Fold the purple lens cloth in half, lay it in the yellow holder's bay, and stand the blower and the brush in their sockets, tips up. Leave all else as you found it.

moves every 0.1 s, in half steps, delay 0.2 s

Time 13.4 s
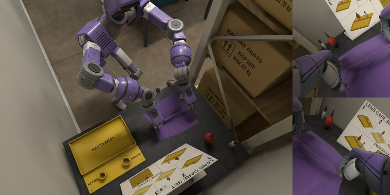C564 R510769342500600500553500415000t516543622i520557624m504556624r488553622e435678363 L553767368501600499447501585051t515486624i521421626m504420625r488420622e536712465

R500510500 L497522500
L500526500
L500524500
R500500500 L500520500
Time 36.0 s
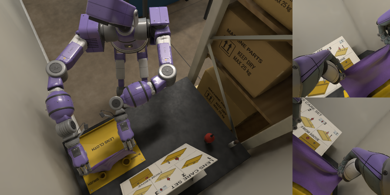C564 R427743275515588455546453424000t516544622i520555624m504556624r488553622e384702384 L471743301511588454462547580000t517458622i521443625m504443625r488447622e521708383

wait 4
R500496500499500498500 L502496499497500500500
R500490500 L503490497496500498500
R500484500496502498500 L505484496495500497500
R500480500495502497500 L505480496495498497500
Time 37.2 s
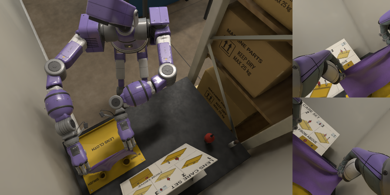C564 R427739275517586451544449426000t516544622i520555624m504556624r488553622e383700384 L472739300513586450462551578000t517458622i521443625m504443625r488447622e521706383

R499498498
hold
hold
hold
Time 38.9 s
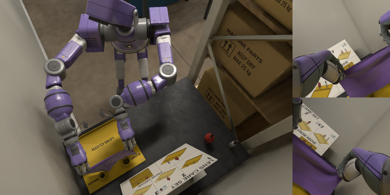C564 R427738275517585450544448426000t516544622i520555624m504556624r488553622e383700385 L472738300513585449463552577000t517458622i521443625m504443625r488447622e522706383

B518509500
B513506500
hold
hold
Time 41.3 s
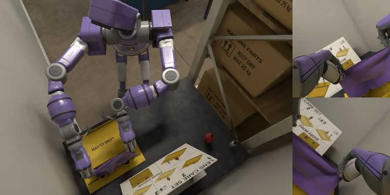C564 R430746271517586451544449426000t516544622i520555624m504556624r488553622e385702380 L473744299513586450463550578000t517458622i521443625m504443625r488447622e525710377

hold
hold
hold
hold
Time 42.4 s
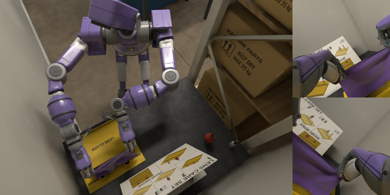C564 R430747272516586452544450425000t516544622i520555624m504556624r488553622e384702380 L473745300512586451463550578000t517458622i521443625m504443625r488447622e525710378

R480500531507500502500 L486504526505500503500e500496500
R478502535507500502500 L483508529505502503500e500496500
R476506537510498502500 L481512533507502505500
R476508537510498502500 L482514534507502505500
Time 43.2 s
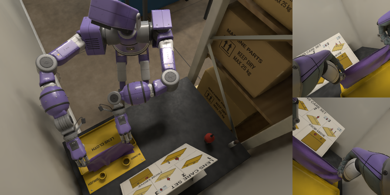C564 R421750286514591462546460421000t516544622i520555624m504556624r488553622e374693387 L465749313506591458462541583000t517458622i521443625m504443625r488447622e525712378

R475528541507498499500 L478530538504504505500e496514501
R476532540507498499500 L478532538503502503500e493514501
R476536537507498499500 L478534538503502503500e491518502
R476538537 L478536538503502503500
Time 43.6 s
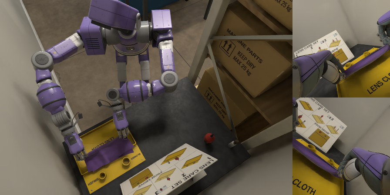C564 R416755295515593466547463420000t516544622i520555624m504556624r488553622e368694392 L461755321502592461462537585000t517458622i521443625m504443625r488447622e524715378

R479538537504498499500 L481538536504502502500
R479538537504500499500 L479538534504502502500
R479536534504500499500 L481534533503502503500
R482530531503498500500 L482530531
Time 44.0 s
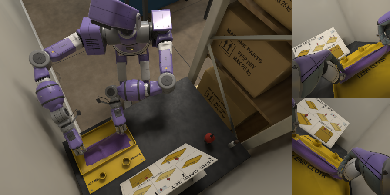C564 R411763303516594470548466419000t516544622i520555624m504555624r488553622e363697397 L456763329500593463463534586000t517458622i521443625m504443625r488447622e522720378

R481526530503498500500 L482526531
R483520529503500500500 L483520529
R487512522 L487514522e490504501
R493508514 L493508514
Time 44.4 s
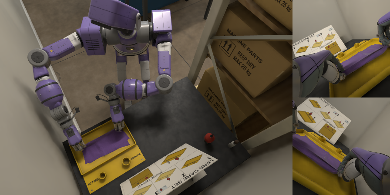C564 R407769309517595472548467419000t516544622i520555624m504555624r488553622e358701402 L452769336498593464463533587000t517458622i521443625m504443625r488447622e519725379

R497504505 L497504505501500502500
hold
hold
hold
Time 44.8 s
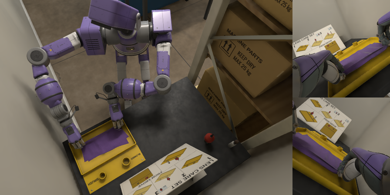C564 R406770312517595472548468418000t516544622i520555624m504555624r488553622e357701404 L450771338498593464463533587000t517458622i521443625m504443625r488447622e517726380

Rt500502499i500497499m500501500r500501500 Lt499497499i499505499m500502500r500499500
Rt499494502i501504501m500506501r500507500 L500498500500502500500t499505501i500498500m500496500r499492500
Rt499484502i501511501m500512501r500514500 Lt498514502i500490501m500490501r500489500
Rt499481503i501514501m500512501r500512500 L500500500500500500500t498517502i500488501m500488501r500485500
R498498501r500509500 L498498501t499514501i500490500m500491500r500489500
R497492505r500505500 L497492505
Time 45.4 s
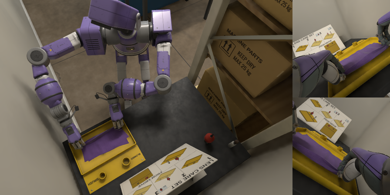C564 R406770312517595473548468418007t515539623i521559625m504561625r488559622e357701404 L450771338498593464464532587007t516462623i521441625m504439625r487441622e517726380

R493478514 L493478514i500498500
R490464519501500502500 L489464518503500500500t500501500
R487448519505500503500 L487448519507500502500
R489436518510500505500 L489438518510500505500e493468492
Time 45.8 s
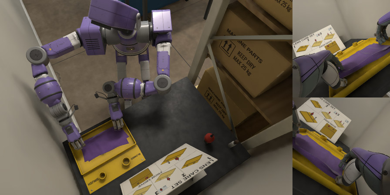C564 R405768313516595473548468418030t515524625i521569625m504569625r488569622e356700406 L450769339498593464464532587030t515476624i521431625m504430625r487430622e517725379

R495444512511500506500 L494444511510500505500
R497458505510500505500 L497458505508500503500
R500478500 L498478501
R500494500
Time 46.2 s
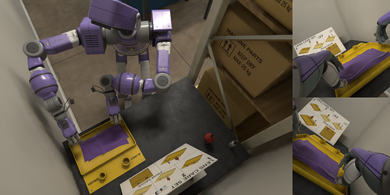C564 R403757317513597477549474417030t515524625i521569625m504569625r488570622e353695411 L447757343495595470463526589031t515476624i521430626m504430625r487430622e516720378

hold
hold
R500498500500502500500 L500492497500502500500t500506500i500494500m500494500r500494500
R498496501500506500500 L500482494502504499500t500511500i500489500m500489500r500488500
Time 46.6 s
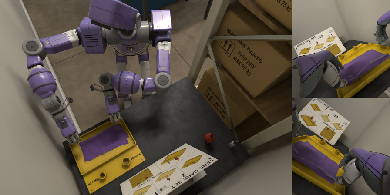C564 R403754317513597480549476416030t515524625i521569625m504569625r488570622e353694411 L447754343495596472463524590031t515476624i521430626m504430625r487430622e516719378

R495494504501512502500 L502468490503508500500t500516500i500484500m500484500r500484500
R493492504501516502500e502478506 L502456487503512500500t500517500i500483500m500483500r500483500e517456495
R494488505501520502500 L501444486503514500500e519438494
R492486507501522502500 L498436486504516499500e516442497
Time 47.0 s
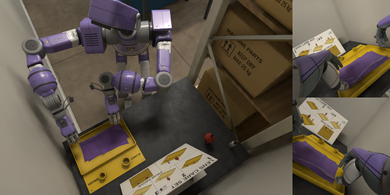C564 R402753318511597480544477413030t515524625i521569625m504569625r488570622e353692412 L447750342494596473467523591056t515488624i521417626m504417625r487417622e517717378

R488484508503526500500 L495428488504518499500e513452499
R487482506503530500500 L491418489504522499500e511454501
R485478508503534500500 L485404495504526499500e507450502
R485476508503538500500 L483394499506526498500e501446504
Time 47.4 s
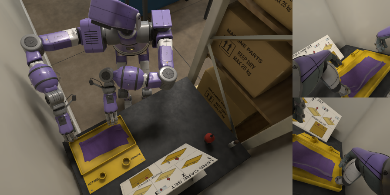C564 R400750319507598479528478407030t515524625i521569625m504569625r488570622e353689414 L446735339491597477479521595074t515498624i521409626m504408625r487408622e520705377

R484474509503542500500 L478384506506528498500e492440507
R485474510503542500500 L474384510506530498500e488434511
R482474510503542500500 L471380512506532498500
R482476510503544500500 L471380515506532495500
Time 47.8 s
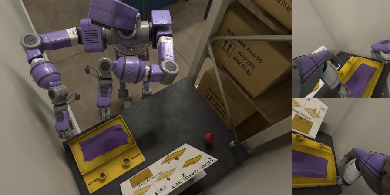C564 R396745321501598480501480402030t515524625i521569625m504569625r488570622e352688415 L442713340489598483498517599075t515498624i521408626m504408625r487408622e520694378

R482474510503542500500 L469382516505530496500
R484474509503542500500 L471386515505530496500e470416532
R485476510504540499500 L472388514505530496500e475402544
R487480509504536499500 L478398511503526497500e474408549
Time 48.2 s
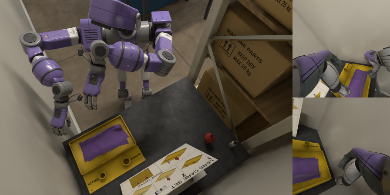C564 R392740323495598482471482406030t515524625i521569625m504569625r488570622e354685414 L436688343489599490522512597075t515498624i521408626m504408625r487408622e514680381

R488482505502528499500 L483422507503520497500e475432544
R493490504500518500500 L489452502502512499500e480458531
L494476500500506500500
hold
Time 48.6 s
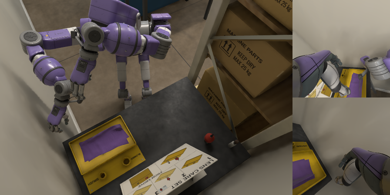C564 R389735325493599485449484415030t515524625i521569625m504569625r488570622e357680411 L432669346491599495538508592075t515498624i521408626m504408625r487408622e508662391

R500500500
hold
hold
B500499504
B500498511
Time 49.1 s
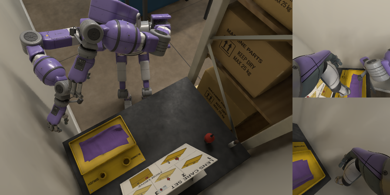C564 R389735325492599486448483416030t515524625i521569625m504569625r488570622e358680410 L431667346490599495539509591075t515498624i521408626m504408625r487408622e507659393

B500496519
B500495526
B500493533
B500492541
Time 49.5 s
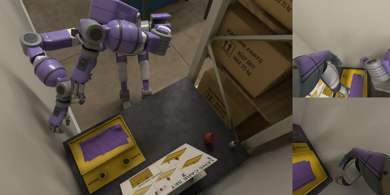C564 R393735323492599485450483415030t515524625i521569625m504569625r488570622e359680407 L434667344490599494537509593075t515498624i521408626m504408625r487408622e509659394

B501491548
B501489555
B501488560
B501487566
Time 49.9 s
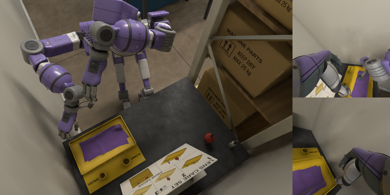C564 R407735315494599485461483410030t515524625i521569625m504569625r488570622e364680395 L446667341491599493526509596075t515498624i521408626m504408625r487408622e514659399

B501486569
B501485575
B501485578
B501484580
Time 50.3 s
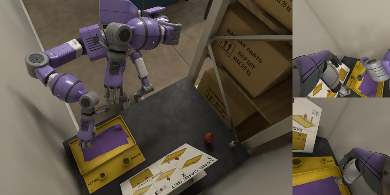C564 R433735305497599484478483404030t515524625i521569625m504569625r488570622e375680375 L466667338493599492507509599075t515498624i521408626m504408625r487408622e522659408

B501484582
B502483586
B502483586
L502500499 B502483586
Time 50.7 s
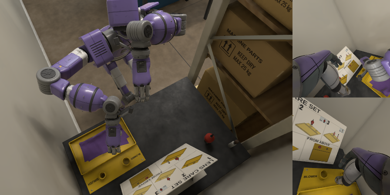C564 R466735300501599484502484401030t515524625i521569625m504569625r488570622e394680355 L491667340495599490484509598075t515498624i521408626m504408625r487408622e529659421

B501483587
B501483585
B501484583
B502485579
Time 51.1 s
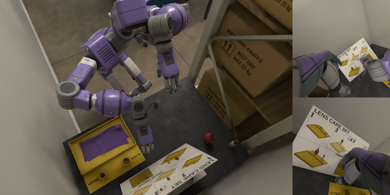C564 R502735304505599484526484405030t515524625i521569625m504569625r488570622e418680339 L516667349497599489459509591075t515498624i521408626m504408625r487408622e533659437

B501485576
B501486571
B501487567
B501487563
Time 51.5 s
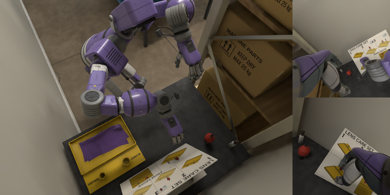C564 R535735316508599486548484414030t515524625i521569625m504569625r488570622e445680330 L537667362500599489439509579075t515498624i521408626m504408625r487408622e533659452

B501488557
B501490550
B500492543
B500493536
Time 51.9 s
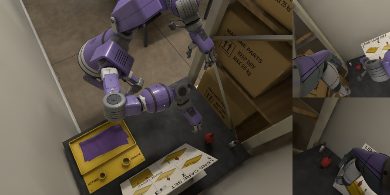C564 R557735330511599488563484424030t515524625i521569625m504569625r488570622e466680327 L551667376502599489426509566075t515498624i521408626m504408625r487408622e530659463

B500494529
B500496522
B500498514
hold
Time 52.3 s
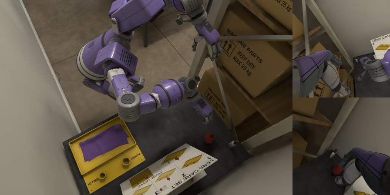C564 R569735340512599489571483432030t515524625i521569625m504569625r488570622e479680327 L558667386503599489419509557075t515498624i521408626m504408625r487408622e528659470

hold
hold
hold
hold
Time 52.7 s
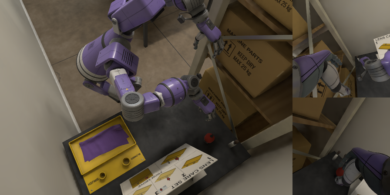C564 R572735343513599489573483434030t515524625i521569625m504569625r488570622e482680328 L559667388504599489417509555075t515498624i521408626m504408625r487408622e527659471

R499500496503506497500t500499500i500501500m500502500r500502500
R496498490506514495500t500493500i500507500m500508500r500507500
R494498481512526492500t500487500i500512500m500513500r500512500
R492496475516536488500t500483500i500517500m500516500r500513500
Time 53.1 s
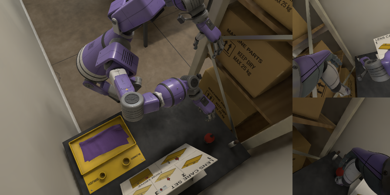C564 R572735343513599490572484432031t515524625i521570625m504569625r488570622e482680327 L559667388504599489417509555075t515498624i521408626m504408625r487408622e527659471

R489496472517542485500t500485500i500515500m500514500r500514500
R489496470518546484500r500510500
R489496470517546483500
R488498471514546480500
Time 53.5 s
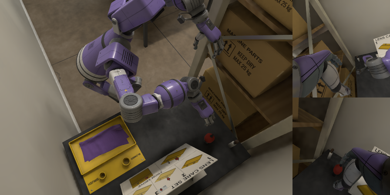C564 R570735338520598496552486416063t515508625i522586625m504586625r487584622e481681327 L559667388504599489417509555075t515498624i521408626m504408625r487408622e527659471

R489498472513546478500
R489500472510546478500
R489502472509548476500
R488508474507548478500
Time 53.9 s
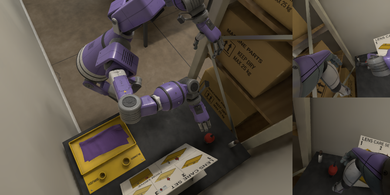C564 R568734332533594498519492402072t515503625i522590625m504590625r487590622e479682326 L559667388504599489417509555075t515498624i521408626m504408625r487408622e527659471

R489510475504546478500
R490510477503542479500
R493508483503532482500
R496506490501522489500
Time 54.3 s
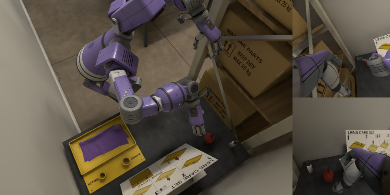C564 R566735326546588489484497401072t515503625i522590625m504590625r487590622e481683326 L559667388504599489417509555075t515498624i521408626m504408625r487408622e527659471

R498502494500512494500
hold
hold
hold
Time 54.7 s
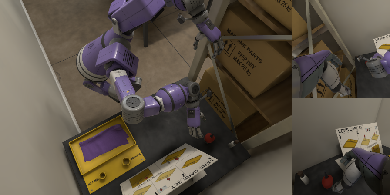C564 R565736323552583482467500406072t515503625i522590625m504590625r487590622e482684326 L559667388504599490417509555075t515498624i521408626m504408625r487408622e527659471

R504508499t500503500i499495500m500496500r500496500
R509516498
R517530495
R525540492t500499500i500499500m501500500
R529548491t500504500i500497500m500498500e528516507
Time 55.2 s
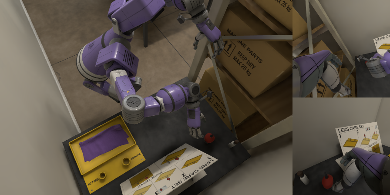C564 R566737323552583482466500406067t515505625i521587625m504587625r488588622e483684326 L559667388504599489417509555075t515498624i521408626m504408625r487408622e527659471

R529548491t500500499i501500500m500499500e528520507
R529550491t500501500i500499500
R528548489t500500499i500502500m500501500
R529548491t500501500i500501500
